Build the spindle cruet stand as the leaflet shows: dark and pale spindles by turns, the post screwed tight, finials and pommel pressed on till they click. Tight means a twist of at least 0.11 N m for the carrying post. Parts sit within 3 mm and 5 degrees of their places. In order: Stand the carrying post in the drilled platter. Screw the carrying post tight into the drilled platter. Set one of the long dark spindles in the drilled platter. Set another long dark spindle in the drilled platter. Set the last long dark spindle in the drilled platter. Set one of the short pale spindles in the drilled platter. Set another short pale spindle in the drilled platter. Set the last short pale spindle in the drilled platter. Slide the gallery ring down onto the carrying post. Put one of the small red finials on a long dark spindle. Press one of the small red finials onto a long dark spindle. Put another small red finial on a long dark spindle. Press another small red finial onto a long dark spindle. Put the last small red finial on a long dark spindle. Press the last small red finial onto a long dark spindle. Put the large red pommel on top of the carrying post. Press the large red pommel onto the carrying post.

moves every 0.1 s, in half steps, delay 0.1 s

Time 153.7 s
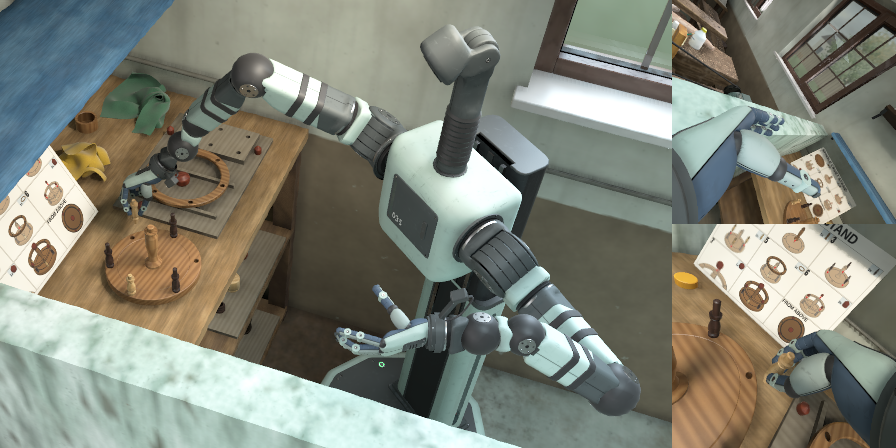C546 R419867601494594467401497511010t513529604i520552605m505551605r492536547e486766607 L539777468420490559560476576081t513510603i518411604m503411605r489410602e654808458

hold
hold
R503498503
R501500501
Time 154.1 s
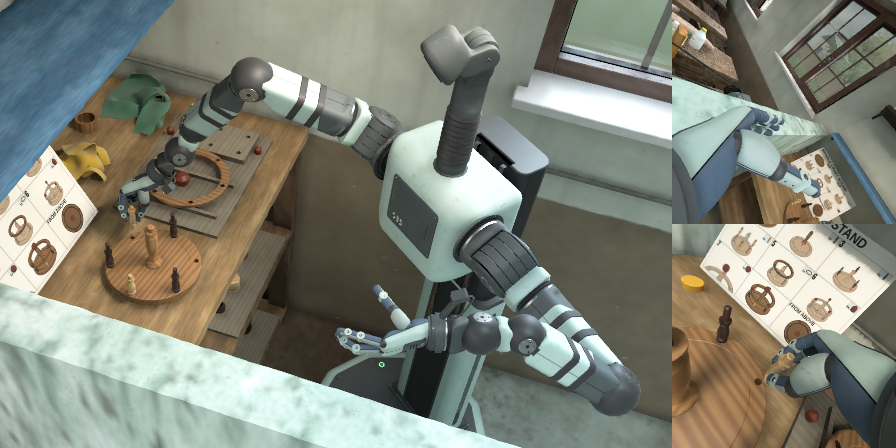C546 R418867599494594467401497510010t512528604i520551605m505551605r492536547e485767606 L539777468420490559560476576081t513510603i518411604m503411605r489410602e654808458

R497510494
R494520486
R495522490499502499500
R499520499
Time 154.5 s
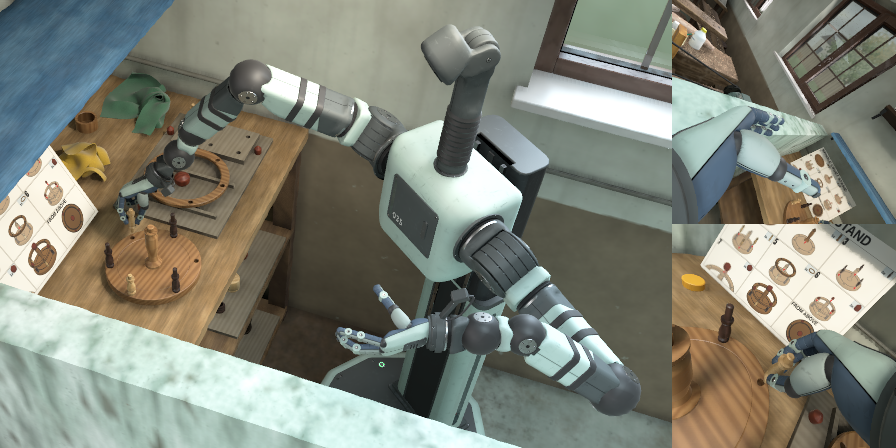C546 R417870597494594467401498510010t512528604i520551605m505551605r492536547e484770605 L539777468420490559560476576081t513510603i518411604m503411605r489410602e654808458

R501514501500500500500
R501510501
R501510501
R501510501
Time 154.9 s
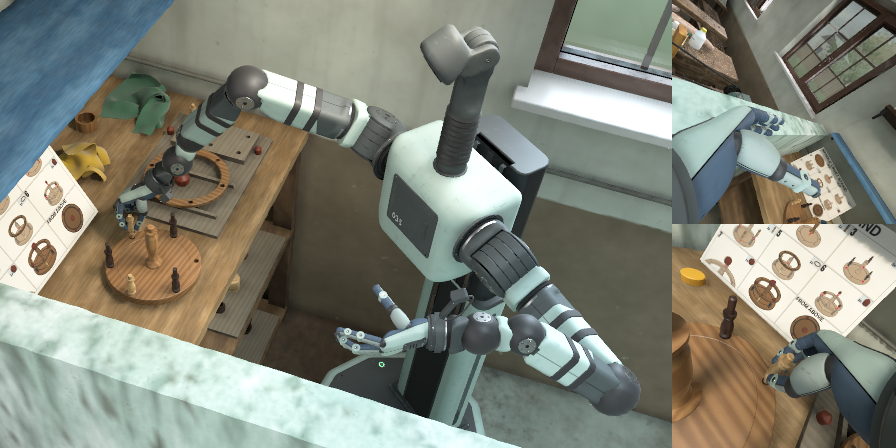C546 R417873597495594467401498511010t512528604i520551605m505551605r492536547e483772605 L539777468420490559560476576081t513510603i518411604m503411605r489410602e654808458

R501512501
R501512501
R501512501
R503510500
